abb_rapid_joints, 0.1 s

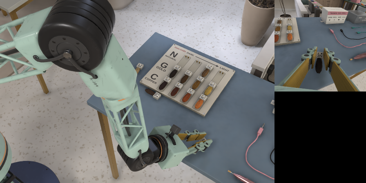R joints -25 59 116 -43 -53 4, 752 544 55, 35 76 -54, 91 -42 0, 25. Torso joints 228. Camera 914 -45 1082, -38 49 -78, 81 58 -3
MoveAbsJ [-25.4,58.8,115.7,-42.6,-52.9,4.4], vmax, fine, tool0;
g_MoveTo 24.5;
Set_torso [227.5];

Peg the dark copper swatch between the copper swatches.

MoveAbsJ [-28.4,57.3,116.2,-42.6,-52.1,5.2], vmax, fine, tool0;
g_MoveTo 0.0;
